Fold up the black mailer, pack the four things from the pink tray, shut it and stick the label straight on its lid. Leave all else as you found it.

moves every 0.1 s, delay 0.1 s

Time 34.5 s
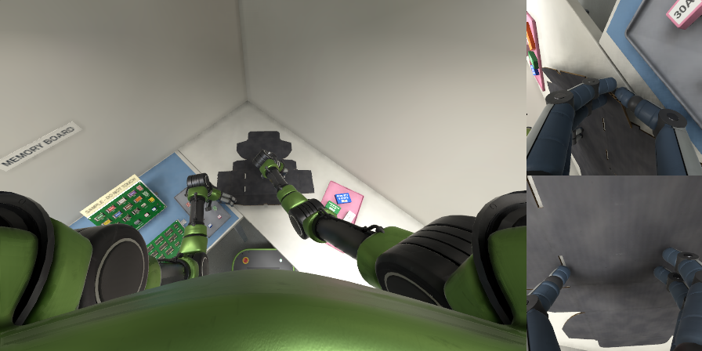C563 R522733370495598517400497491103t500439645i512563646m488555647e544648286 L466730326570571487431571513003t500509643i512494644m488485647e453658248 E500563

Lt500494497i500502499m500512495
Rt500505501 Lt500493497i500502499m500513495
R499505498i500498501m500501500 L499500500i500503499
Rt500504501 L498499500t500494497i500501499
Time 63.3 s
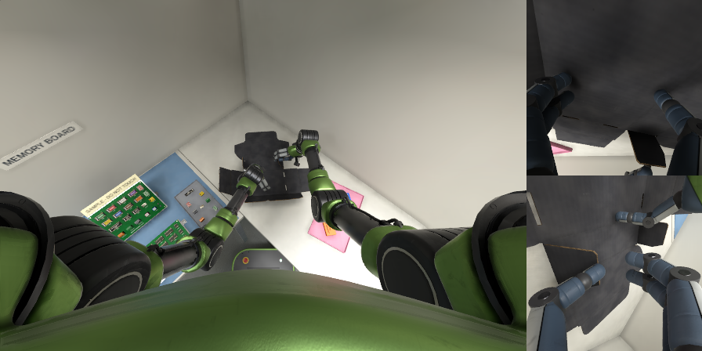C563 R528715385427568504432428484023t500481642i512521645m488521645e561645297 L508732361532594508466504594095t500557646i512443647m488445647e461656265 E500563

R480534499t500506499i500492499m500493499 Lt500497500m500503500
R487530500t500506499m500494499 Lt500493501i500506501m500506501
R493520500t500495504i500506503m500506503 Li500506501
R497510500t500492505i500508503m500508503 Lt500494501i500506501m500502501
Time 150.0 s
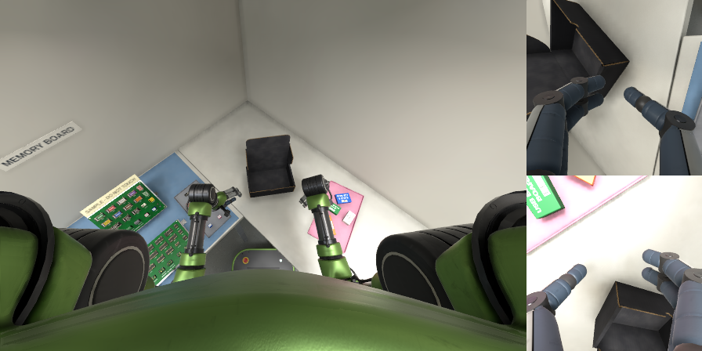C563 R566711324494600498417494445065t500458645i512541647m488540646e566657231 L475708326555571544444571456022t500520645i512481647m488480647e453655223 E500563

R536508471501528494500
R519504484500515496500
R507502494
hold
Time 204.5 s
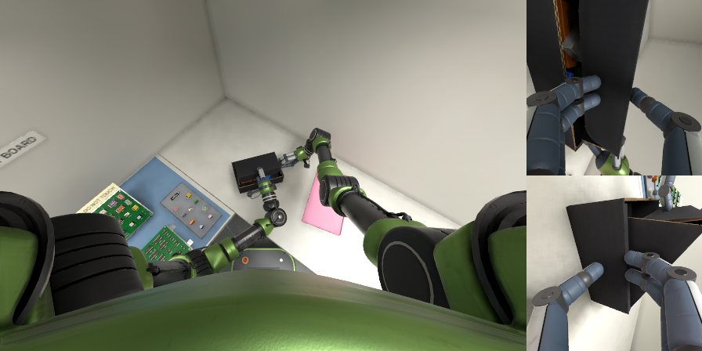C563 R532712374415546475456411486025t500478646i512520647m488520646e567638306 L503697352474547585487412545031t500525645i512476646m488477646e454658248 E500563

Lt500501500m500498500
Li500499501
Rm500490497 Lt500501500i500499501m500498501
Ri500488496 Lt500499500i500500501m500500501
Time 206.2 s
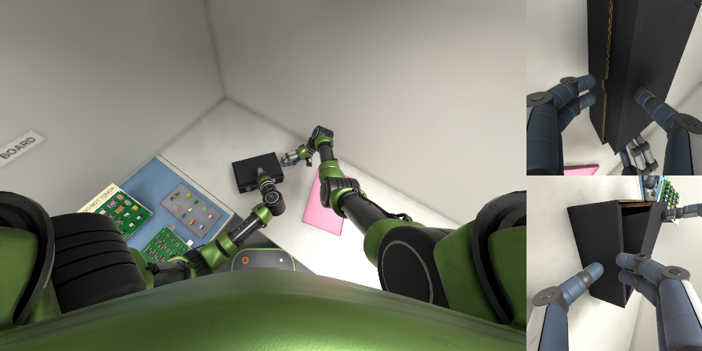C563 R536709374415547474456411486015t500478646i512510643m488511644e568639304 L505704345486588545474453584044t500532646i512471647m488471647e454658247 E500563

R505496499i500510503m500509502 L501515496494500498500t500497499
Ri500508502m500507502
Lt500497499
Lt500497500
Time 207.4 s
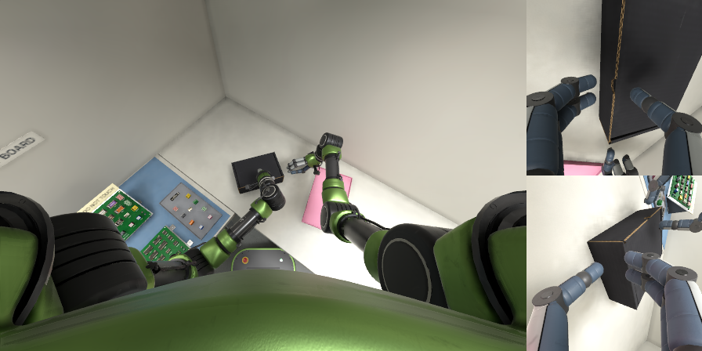C563 R544708359419557485442418500025t500478646i512520646m488520647e568651282 L505704344489593536473462589038t500527645i512472646m488472647e454658247 E500563

R508502416496530480500 Lt500492498i500506499m500506499
R507499416496531481500 Lt500497500i500504500m500504500
R508496417497531483500 Lt500493498i500506499m500506499
R510494417497531485500 Lt500502502i500500501m500501501
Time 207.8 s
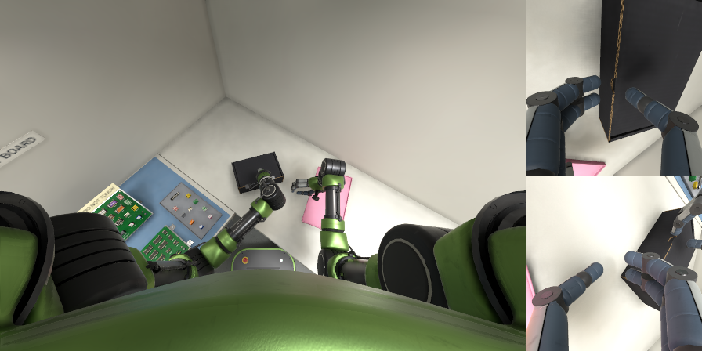C563 R548709332434574508430434527025t500478646i512520646m488520647e563658247 L505704344489593536473462589026t500521644i512477646m488477646e454658248 E500563

R512491418497530486500 Lt500497500i500502500m500503500
R513489419497528487500 Lt500503502i500500501m500499501
R514486421497526487500 Lt500502500
R515484422496525488500 Lm500499500
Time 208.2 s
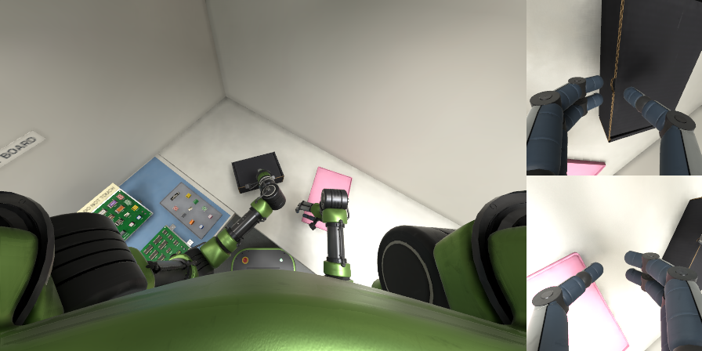C563 R553707305454585526434448554025t500478646i512520646m488520647e561652214 L505704344489593536473462589023t500520645i512479646m488480646e455658249 E500563

R516482423495524488500 Lt500501500
R517480423493523489500
R515482436493518491500
R509488460495511495500
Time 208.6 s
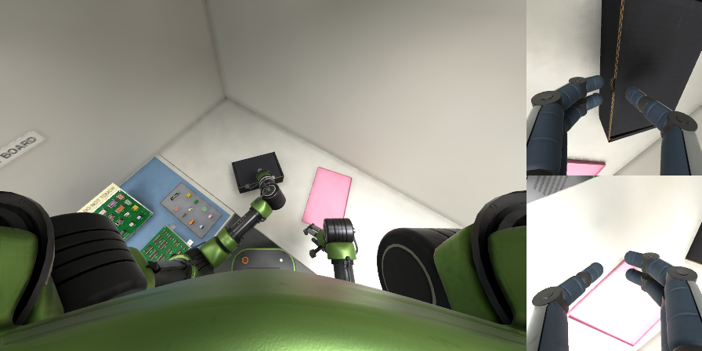C563 R559701278475592532446460574025t500478646i512520646m488520647e563637188 L505704344489593536473462589026t500522645i512479647m488479646e455658249 E500563

R504495483
hold
hold
R499500500
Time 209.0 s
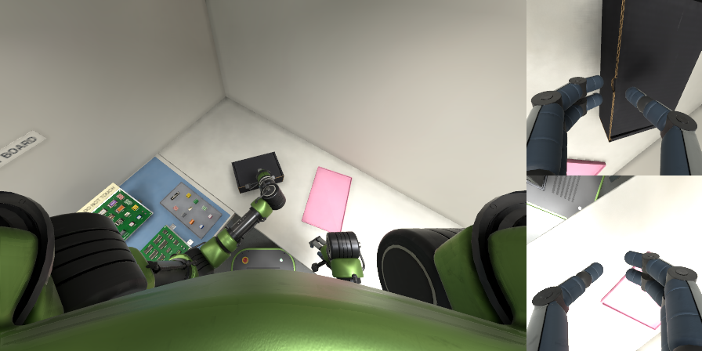C563 R562698269483594530452465581025t500478646i512520646m488520647e564630181 L505703344489593536473462589026t500522645i512479647m488479646e455658249 E500563

hold
hold
hold
hold
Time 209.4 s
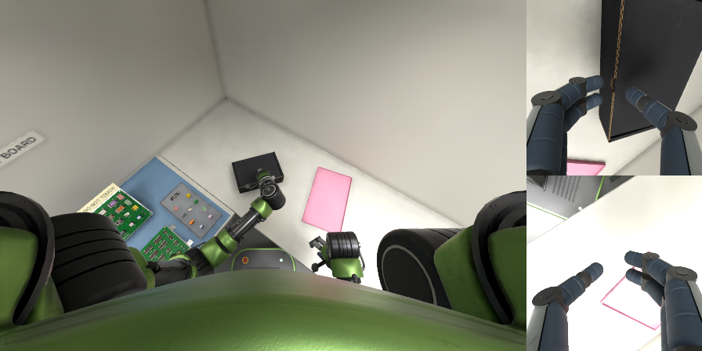C563 R562698268482594530452466581025t500478646i512520646m488520647e564630180 L505704344489593536473462589026t500522645i512479647m488479646e455658249 E500563

hold
hold
R499501500
hold
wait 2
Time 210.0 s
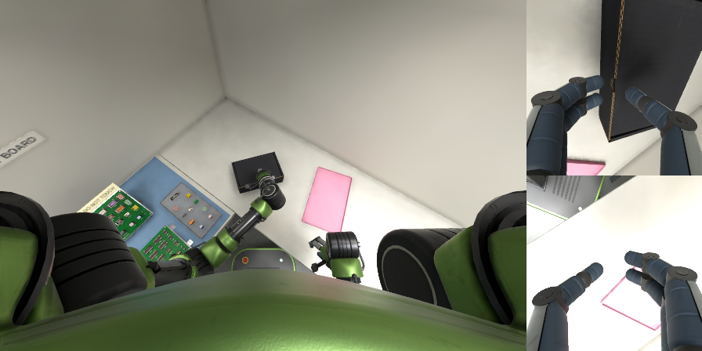C563 R561699268482594530452466581025t500478646i512520646m488520647e564630181 L505704344489593536473462589026t500522645i512479647m488479646e455658249 E500563

R500499500
B498495498
B494486494
B489475489
B485465484
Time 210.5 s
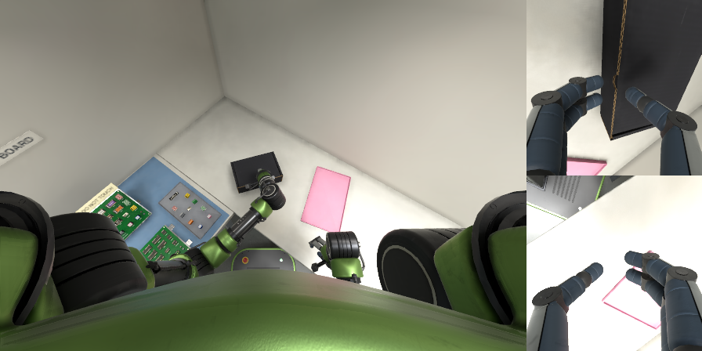C563 R563698268483594529452466581025t500478646i512520646m488520647e566630180 L506704344489593536473463589026t500522645i512479647m488479646e457658248 E500563

L506498497 B481456480
B477449477
B475445475
R500500499 B474443474
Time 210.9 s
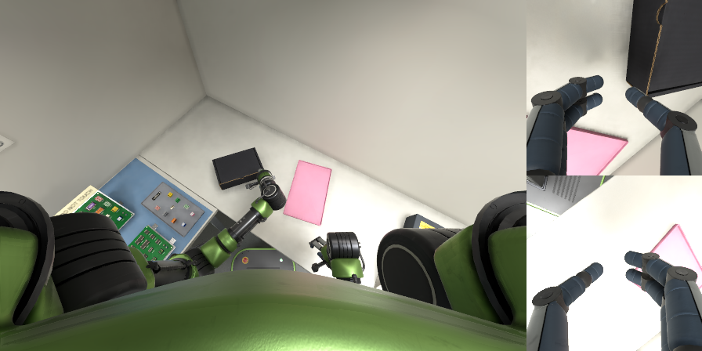C563 R562698268483594529452466581025t500478646i512520646m488520647e564630180 L506704344489593536473462589026t500522645i512479647m488479646e455658248 E500563

B474442474
B474443474
B476446475
B478451477
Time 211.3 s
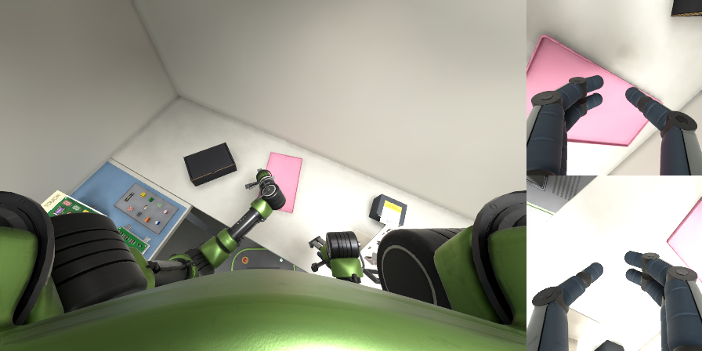C563 R561699268482594530452466581025t500478646i512520646m488520647e564630181 L505704344489593536473462589026t500522645i512479647m488479646e454658249 E500563

B481457480
B485466484
B490476489
B494486494
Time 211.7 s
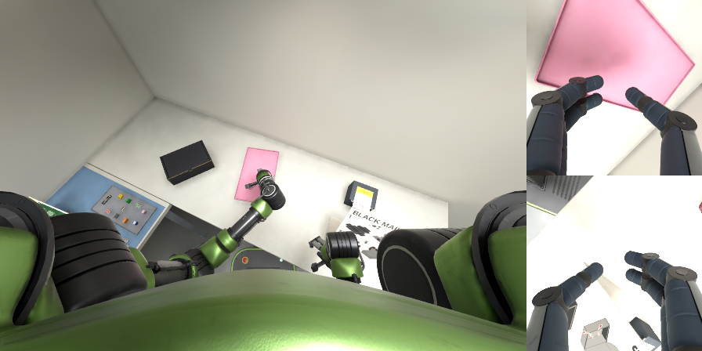C563 R561699269482594530452465581025t500478646i512520646m488520647e563630181 L504703345488592536473462588026t500522645i512479647m488479646e452658249 E500563

hold
hold
hold
hold
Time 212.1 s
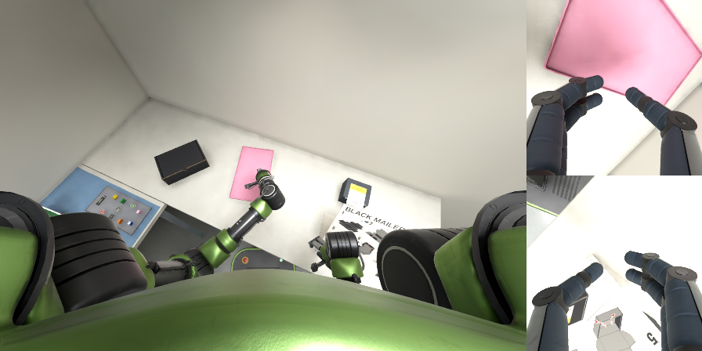C563 R561699269482594530452465581025t500478646i512520646m488520647e564630181 L504703345489593536473462588026t500522645i512479647m488479646e453658249 E500563

hold
hold
hold
hold
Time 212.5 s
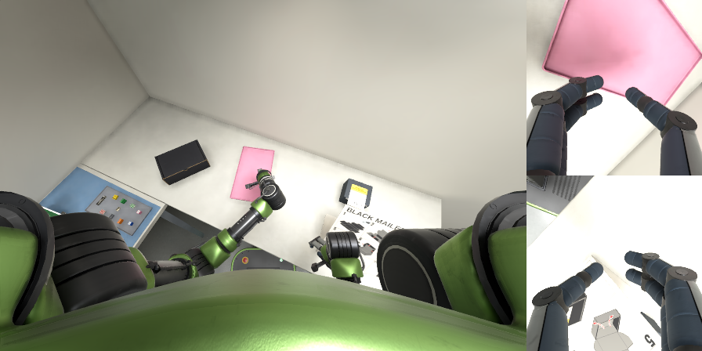C563 R562698268482594530452466581025t500478646i512520646m488520647e564630181 L506703344489593536473462589026t500522645i512479647m488479646e455658249 E500563

hold
L523505496497500488500
L548510492494499476500
L567513488491498467500
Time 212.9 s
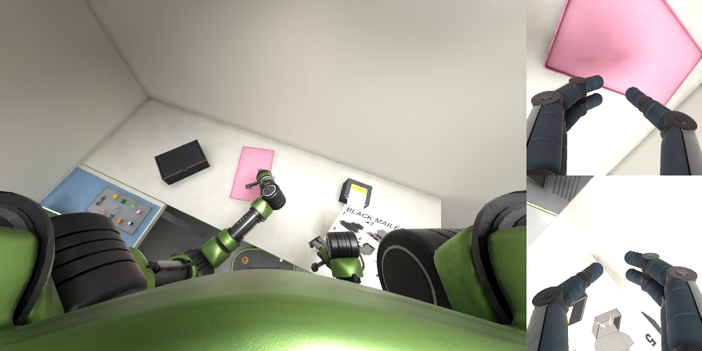C563 R562698268482594530452466581025t500478646i512520646m488520647e564630181 L507704344492593535472464589026t500522645i512479647m488479646e455658249 E500563

L573513485488497464500
L574511483486495462500
L574509481484494462500
L572507480481492462500
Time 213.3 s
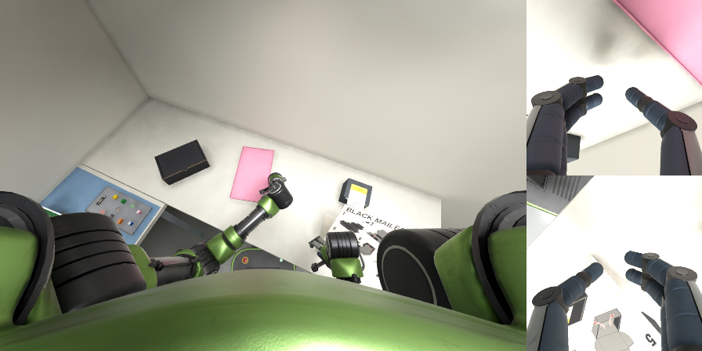C563 R561699268482594530452466581025t500478646i512520646m488520647e564630181 L532709339528593525459489590026t500522645i512479647m488479646e459658253 E500563

L571506479479491462500
L569504478477489463500
L567503476475487464500
L564500476473486466500
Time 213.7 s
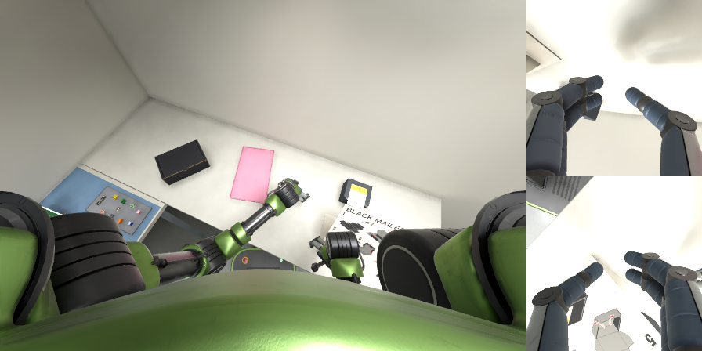C563 R562698268482594530452466581025t500478646i512520646m488520647e564630181 L558711332565576510453529584026t500522645i512479647m488479646e464657257 E500563

L560499476472485468500
L557498476470484471500
L553498477469484473500
L549499479470483476500
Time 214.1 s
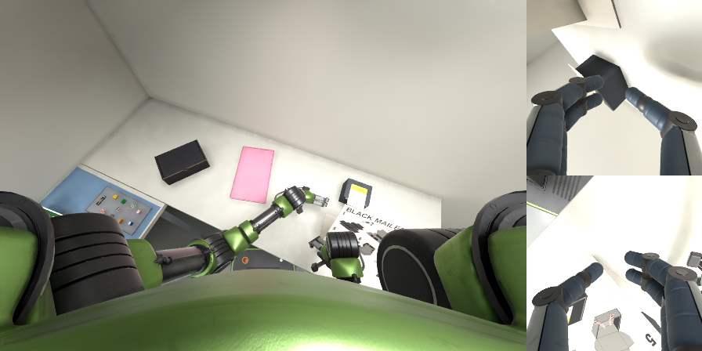C563 R561699268482594530452466581025t500478646i512520646m488520647e564630181 L580710324588548504460569560026t500522645i512479647m488479646e470656260 E500563

L544499483471483480500
L538500486474484484500
L531500489476486487500
L525501491478487489500
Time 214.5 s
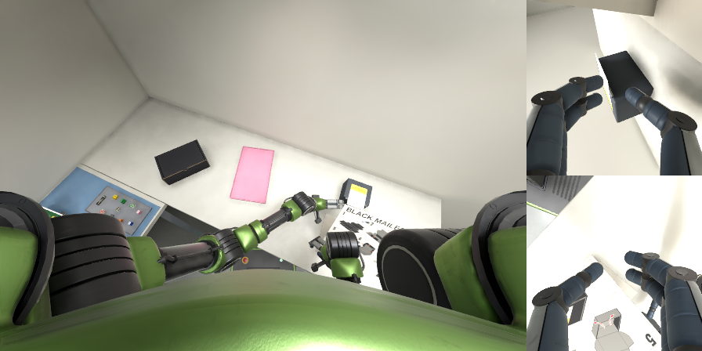C563 R561699268482594530452466581025t500478646i512520646m488520647e564630181 L596710318596526510472593525026t500522645i512479647m488479646e478653264 E500563

L519501494480488490500
L512502496486491494500
L505501498
hold
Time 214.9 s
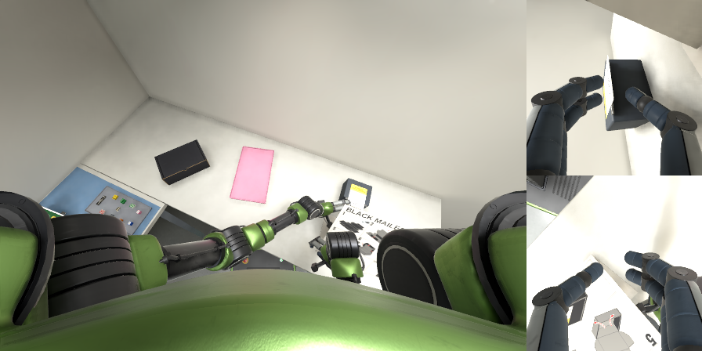C563 R561699268482594530452466581025t500478646i512520646m488520647e564630181 L604710316597518519482598499026t500522645i512479647m488479646e484651265 E500563

hold
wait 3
L499498499
hold
hold
